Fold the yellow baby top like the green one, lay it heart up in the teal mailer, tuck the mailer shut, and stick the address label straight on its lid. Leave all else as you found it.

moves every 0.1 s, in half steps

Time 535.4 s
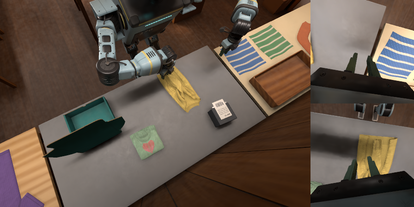C571 R522715371500600500565500576031e453647338 L618706408500600500588500548029e636650484

R516500470501486498500 L489502471498516499500
R517502468501486498500 L487502470497518501500
R518502466499486497500 L484502467499520502500
R520502465498484499500 L483502463500520500500
R521500461498482499500e508500501 L482502460498522499500
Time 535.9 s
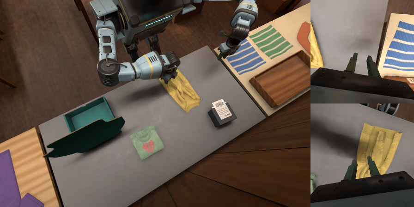C571 R527715362501600500554499584031e454649338 L614707400499600500595501532029e636649474

R521500461501482498500e506500500 L482504460497524501500e499496460
R523500461499480497500e506504500 L482504458497526501500e496492456
R524500459499480497500e510506501 L479504455498526499500
R524506459501478498500e508506501 L477510454498528499500
R525502458499478497500 L478508453497528501503
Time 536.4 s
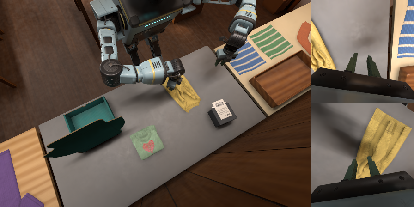C571 R533715352502600501537498593031e456650338 L608708388499600498600502508029e634649463

R524502459499478497500 L478508453497528501500
R524502459499478497503 L476508452498530499500
R523504461501478498500 L476512452498530499500
R523504461499476497500 L476512452497530501500
R525504464499476497500 L476512452497530501500
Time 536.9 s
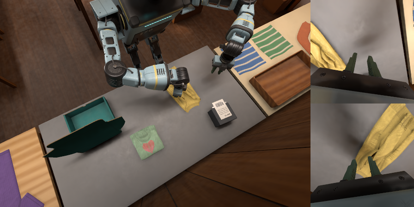C571 R539716341504600502516498599034e460652339 L602711375497600497598502481032e630650450

R524504466499476497500 L474514451497530501500
R523504468499476497500 L474516451498530499500e477502454
R523504470499476497500 L475516454498530499500
R523504470499476497500 L475514454497532501500
R521508473501478498500 L477518456497530501503
